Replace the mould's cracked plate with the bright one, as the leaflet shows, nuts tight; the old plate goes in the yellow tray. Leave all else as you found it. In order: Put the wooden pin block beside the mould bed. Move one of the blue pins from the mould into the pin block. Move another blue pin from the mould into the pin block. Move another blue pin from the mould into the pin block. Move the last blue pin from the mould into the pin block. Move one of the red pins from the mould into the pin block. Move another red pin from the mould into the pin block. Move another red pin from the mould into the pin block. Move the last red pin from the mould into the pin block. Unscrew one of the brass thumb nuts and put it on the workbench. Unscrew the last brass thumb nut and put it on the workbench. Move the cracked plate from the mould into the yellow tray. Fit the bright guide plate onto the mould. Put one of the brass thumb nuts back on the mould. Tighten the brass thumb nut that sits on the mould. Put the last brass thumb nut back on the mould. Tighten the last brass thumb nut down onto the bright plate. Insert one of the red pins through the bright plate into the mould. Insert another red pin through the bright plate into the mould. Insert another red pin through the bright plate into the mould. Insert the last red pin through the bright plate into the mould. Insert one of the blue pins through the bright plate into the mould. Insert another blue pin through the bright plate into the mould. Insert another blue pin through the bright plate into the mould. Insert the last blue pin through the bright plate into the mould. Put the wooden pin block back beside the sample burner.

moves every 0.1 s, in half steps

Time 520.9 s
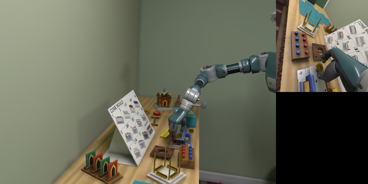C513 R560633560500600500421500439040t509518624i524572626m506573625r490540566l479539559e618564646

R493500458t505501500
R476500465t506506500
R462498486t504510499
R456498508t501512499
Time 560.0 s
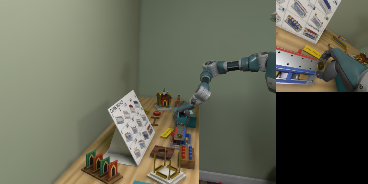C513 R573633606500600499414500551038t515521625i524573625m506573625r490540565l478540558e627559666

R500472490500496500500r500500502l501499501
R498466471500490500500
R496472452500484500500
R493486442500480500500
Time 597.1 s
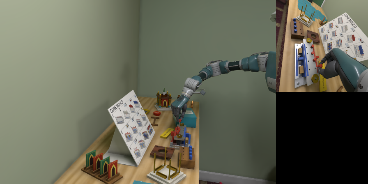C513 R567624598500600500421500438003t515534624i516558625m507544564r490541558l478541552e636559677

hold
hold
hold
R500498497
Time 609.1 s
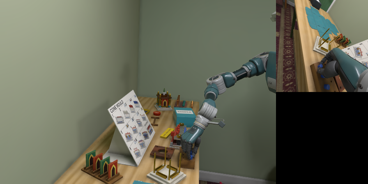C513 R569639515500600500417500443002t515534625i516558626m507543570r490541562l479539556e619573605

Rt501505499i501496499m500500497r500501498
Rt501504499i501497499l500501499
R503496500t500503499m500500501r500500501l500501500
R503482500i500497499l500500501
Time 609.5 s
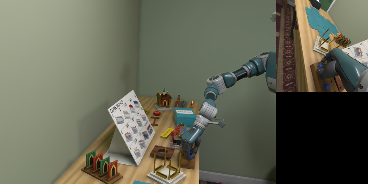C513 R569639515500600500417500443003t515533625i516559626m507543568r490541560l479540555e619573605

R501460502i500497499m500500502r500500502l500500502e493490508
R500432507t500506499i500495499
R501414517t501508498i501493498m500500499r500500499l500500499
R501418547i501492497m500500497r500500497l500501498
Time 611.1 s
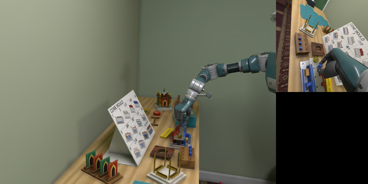C513 R568622571500600500421500438003t515533625i516559626m507543571r490541563l479539557e624563660

R500512497l500500501
hold
hold
hold
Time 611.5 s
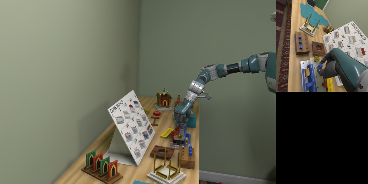C513 R567624571500600500421500438003t515533624i516559626m507543572r490541564l479539558e624564659

R504508495
R505516494
R505516494
R500508497
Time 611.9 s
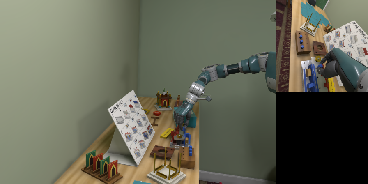C513 R568626570501600500421500438003t515533624i516559626m507543572r490541564l479539558e624565659

R499504498
hold
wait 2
R502500499
R500504500
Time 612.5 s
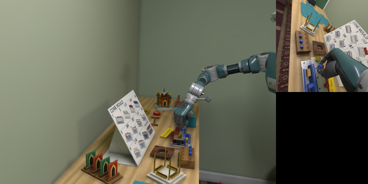C513 R567627570500600500421500438003t515533624i516559626m507543572r490541564l479539558e624566658

R499508498
R502512499
R502512499
R503512500
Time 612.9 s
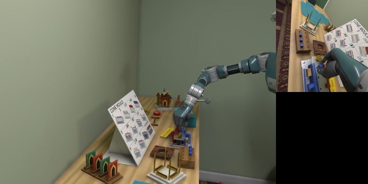C513 R567629570500600500421500438003t515533624i516559626m507543572r490541564l479539558e625567658

R504510499
R504512499
R503512498
R503510498
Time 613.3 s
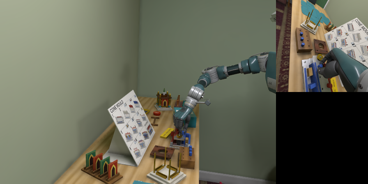C513 R567632570501600500421500438003t515533624i516559626m507543572r490541564l479539558e625568658

R502508499t500501500i500499500
R502506499t501500500i500499500
Rt500499500i500501500
Rt500498500i500502500
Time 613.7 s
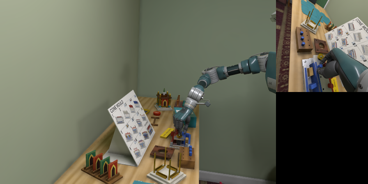C513 R567633570500600500421500438005t516532625i516560626m507543572r490541564l479539558e625569658

Rt500498500i500503500
R502500499t500497500i500504500
Rt500496500i500505500m500500501r500500501l500500501
Rt500498499i500504499m500500502
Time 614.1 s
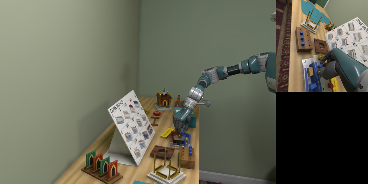C513 R567633570500600500421500438011t515528624i516565626m507543573r490541564l479539559e625569658

Rr500500502l500500501
Ri499501500r500499501
R503490498m499500501
R503474498
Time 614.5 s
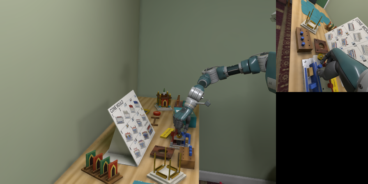C513 R567632570500600500421500438011t515528624i515566626m506543574r491540566l479539559e625568658

R501464479t500500501
R504470446501502502500
R507488414501504502500
R509504393
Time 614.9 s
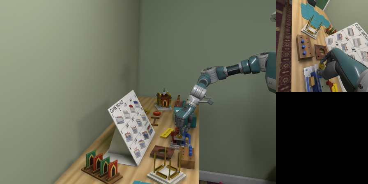C513 R568627558500600500420500440011t515528625i515566626m506543574r491540566l479539559e621567651

R508514386500504500500
R509518387500504500500
R510516391500504500500
R509514397500504503500
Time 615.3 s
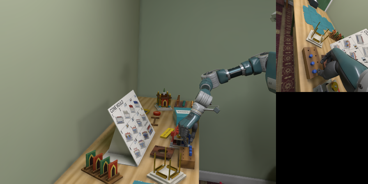C513 R569631535501600500419501442011t515528625i515566626m506543574r491540566l479539559e617571630

R506512412500504503500
R505508438
R503504465500502500500
R502500486
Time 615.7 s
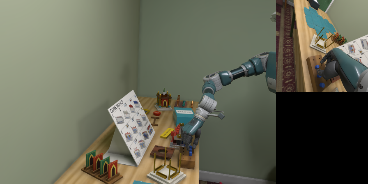C513 R570633523500600500417500444011t515528625i515566626m506543574r491540566l479539559e617572617

hold
hold
R503500500
hold
R503502500
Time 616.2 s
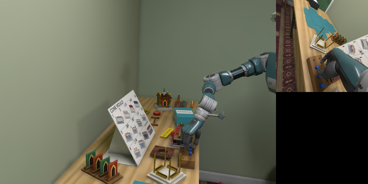C513 R570633524500600500417500444011t515528625i515566626m506543574r491540566l479539559e617572616

hold
R503500500
hold
hold
R502510499e506512498
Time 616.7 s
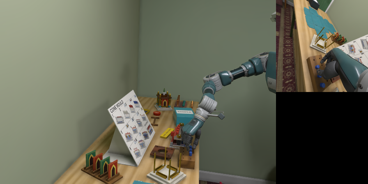C513 R570633524500600500417500444011t515528625i515566626m506543574r491540566l479539559e617572616

R500520500
R502528499
R502524499t500504500i501495500
R502520499t500506500i501493500
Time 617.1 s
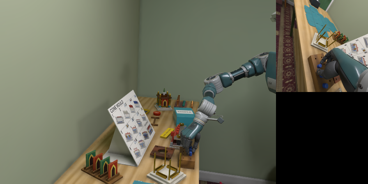C513 R570638524500600500417500444008t515530625i516564626m506543574r491540566l479539559e618575616

R502510499t500506500i501493500
R504504499t500504499i500495499m500500499
Ri500498499m501500500
Ri500498499
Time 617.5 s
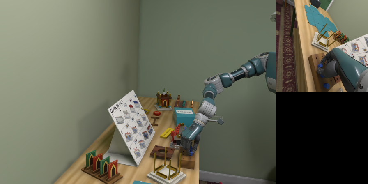C513 R570639524500600500417500444003t515533624i516560626m506543574r491540566l479539559e619576615

Rt499503500
R502496499t500503499i501495499m499500500
R502482499t500507498i501491498m499500497r499501498l500500498
R500460500t501507498r500500497l501500497
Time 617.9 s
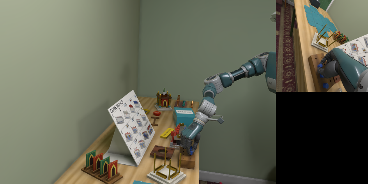C513 R570637524500600500417500444002t515534624i516558626m506543573r490540564l478539558e618575616

R501432504t501508498m500500497r500500497
R502412516t501507498i501494498m500500497r500500497l501501498
R501418547500498500500t501505498i501495498m500500497r500500497l500500498
R501440580t501504499i501496499m500500497r500501498l500501498e496476584
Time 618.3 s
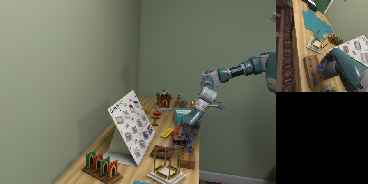C513 R570621530500600500418500443002t515533624i516558626m506544569r490540561l479540555e615568622

R502470604500496500500
R504490613t501508498i501494498
R503500616502496499500i501493498m500500499r499501499
R502500614500496497500t501506498i501494498
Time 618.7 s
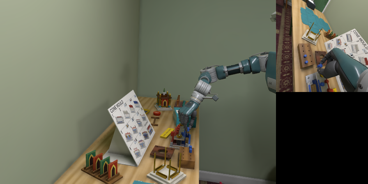C513 R570619554499600500419500441002t515534624i516558626m506544567r490541560l479541554e618566644

R502500612500496500500
R503500609500496500500i500494498
R503504596t501508498m500500499
R503508576502498499500i501493498r500501499l500500499
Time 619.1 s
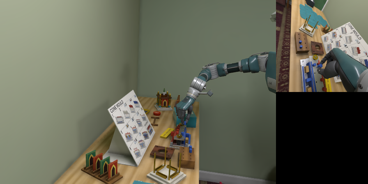C513 R570619576499600500421499439002t516534624i516558626m506544567r490542559l479541554e626563663

R502518542m500501498r500501498
R501524514l500500499
R502520499
R502512496
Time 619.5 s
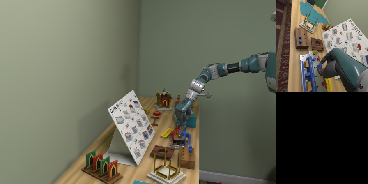C513 R570623579500600500421500439003t516534624i516558626m506545565r490542558l478541553e629564667

hold
hold
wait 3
R502498496
hold
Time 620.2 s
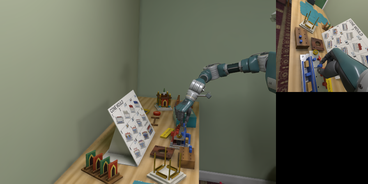C513 R570624579500600500421500439003t516534624i516558626m506545565r490542558l478541553e629564667

hold
R502498499
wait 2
R502506496
R502514496
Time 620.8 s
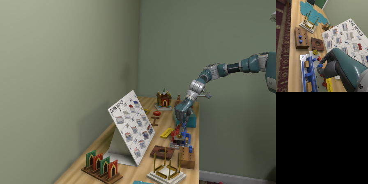C513 R570625579500600500421500439003t516534624i516558626m506545565r490542558l478541553e629564666

R502516496
R499510498
hold
hold
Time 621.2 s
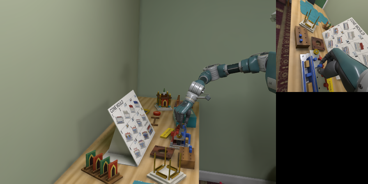C513 R569627579500600500421500439003t516534624i516558626m506545565r490542558l478541553e629565666

hold
R502502499
R499506498
R499508498
R500510497
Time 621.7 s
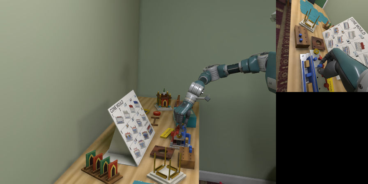C513 R569628579500600500421500439003t516534624i516558626m506545565r490542558l478541553e629566666

R503510498
R504510499t501506499
R504510499
R503512500
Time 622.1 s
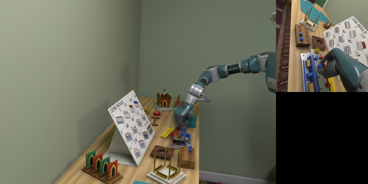C513 R569630579500600500421500439003t516533625i516558626m506545565r490542558l478541553e629567665

R503512498t501506498i500495498m500499501r500500501
R503512498t501505499i500496499r500499501l501500501
R503510498t500502499i500498499
R503506500t499500500i501500500m500501499r500500499l500500499
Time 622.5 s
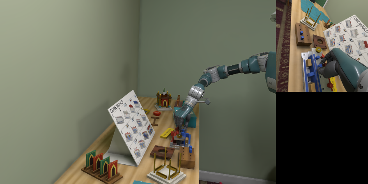C513 R569633579500600500421500439003t516533625i516559626m506544566r490542559l479541553e629568665

R502502499t500499500r500501499l500500499
Rt500498500i500501500
Rt500498500i499502500
Rt500497500i499503500
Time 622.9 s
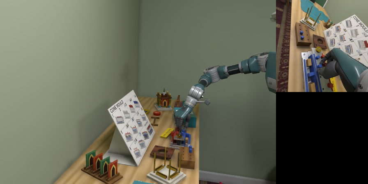C513 R569633579500600500421500439007t515531625i516560626m506545565r490542558l478541553e629568665

Rt500496500i499506500m500500502r500499502l500499502
Rt500498500m500499506r500499505l500499504
Rr500500504l500499503
Rm500500503r500500503
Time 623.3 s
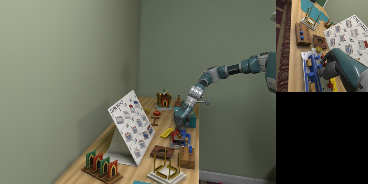C513 R569633579500600500421500439012t515528625i515566626m506544571r490542562l478540556e629568665

R503488498m500500502r500500502l501500502
R503474498m500500502r500500502
R503464480m500500502r500500502
R505464454m500500502l500500502
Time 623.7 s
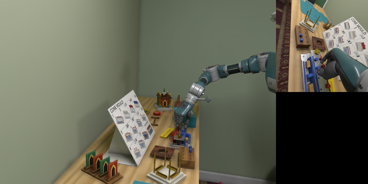C513 R569628577500600500421500439012t515528625i515566626m506544573r490541565l479539558e629566665

R505474421500502500500r500499501
R506486402500504500500r500499501
R507496394500504500500
R507498394500504500500
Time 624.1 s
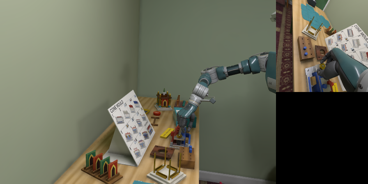C513 R570625557500600500420500441012t515528625i515566626m506544574r490541566l478539559e622568651

R507500394500504500500
R508500396501504502500
R508510406501504502500
R506524420e499524423
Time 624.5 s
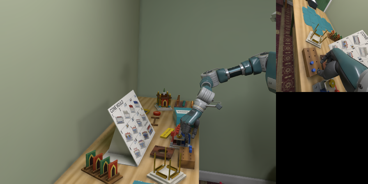C513 R571627537500600501418501443012t515528625i515566626m506544574r490541566l478539559e617570632

R504534449498502501500
R502534476
R501524494
hold
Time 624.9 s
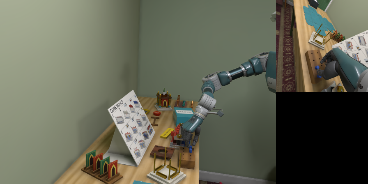C513 R571633532500600500417500443012t515528625i515566626m506544574r490541566l478539559e618574625

R503500500
hold
hold
hold
R502510499
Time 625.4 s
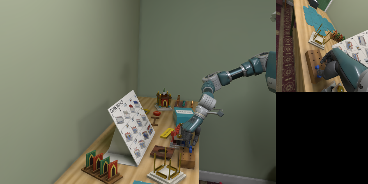C513 R572633532500600500418500443012t515528625i515566626m506544574r490541566l478539559e618574625

R503522500
R503528500
R502526499t500504500i500495500
R502518499t500506500i501493500
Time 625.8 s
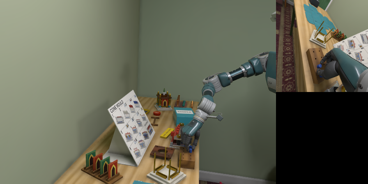C513 R571638532500600500418500443009t515530625i515563626m506544574r490541566l478539559e619576625

R502510499t500506500
R503504498t500504499i501495499
Rt500508497i501492497m500500498r500500498l501500498
Ri501492497m500500497r500500497
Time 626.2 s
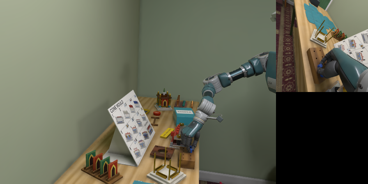C513 R572639532500600500418500443002t515534624i516559625m506544573r490541565l479539558e619577624

Rm500500497r500500497l501500497
R502496499m500500497r500500497
R502480499m500500497r500500497l500500498
R501460502m500500497r500500497l500500498
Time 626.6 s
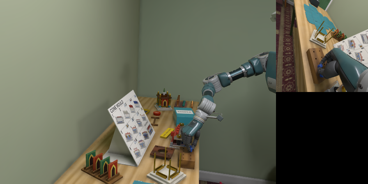C513 R572637532500600500418500443002t515534624i516559625m507544569r490540561l479540555e619577624

R501432504
R502414516t502507498m500500497r500501498l500501498
R502418546
R501440580502498499500
